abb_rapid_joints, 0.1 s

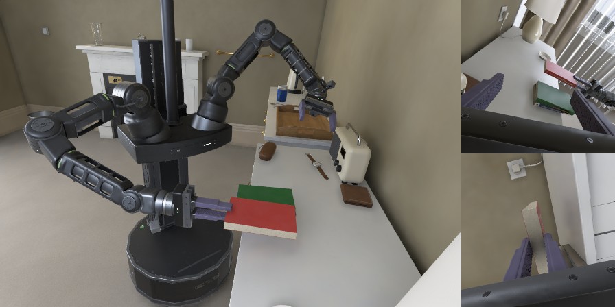R joints -103 -79 -121 110 53 22 107, 608 -138 80, 71 71 0, 0 0 -100, 21. L joints 75 16 33 109 56 66 66, 509 332 224, 62 -72 -29, -67 -69 28, 110. Torso joints 528. Camera 1059 -477 526, -72 54 -43, 58 81 4
T_ROB_R: MoveAbsJ [-102.7,-79.2,-120.6,110.0,53.4,22.0,107.1], vmax, fine, tool0;
T_ROB_R: g_MoveTo 21.5;
T_ROB_L: MoveAbsJ [75.2,16.5,33.3,109.4,56.3,65.9,66.4], vmax, fine, tool0;
T_ROB_L: g_MoveTo 110.0;
Set_torso [528.2];

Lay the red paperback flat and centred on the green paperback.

T_ROB_R: MoveAbsJ [-100.7,-78.7,-123.2,117.7,63.3,22.2,93.8], vmax, fine, tool0;
T_ROB_R: g_MoveTo 0.2;
T_ROB_L: MoveAbsJ [75.1,16.4,33.4,109.4,56.3,65.9,66.5], vmax, fine, tool0;
